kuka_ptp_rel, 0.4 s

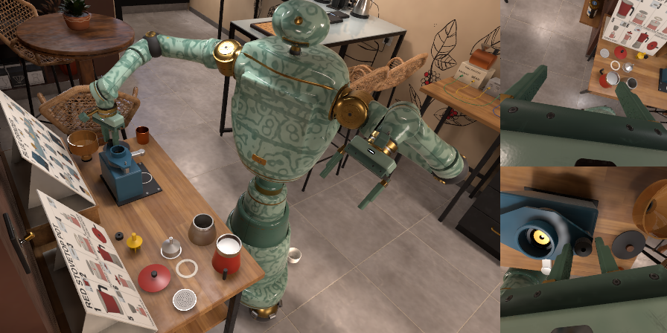R joints 62 81 -74 96 110 -89 -141, 389 -500 180, 0 1 -100, 5 -100 -1, 36. L joints 9 79 31 136 123 -103 -119, 378 342 463, 62 -22 -75, -29 -96 4, 110. Torso joints 418. Base. Camera 1052 425 1005, -69 -35 -63, -54 83 14

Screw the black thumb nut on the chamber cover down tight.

R: PTP_REL {A1 -0.04, A2 0.07, A3 -0.08, A4 0.21, A5 -0.07, A6 0.09, A7 0.33}
R: GRIP(0.5)
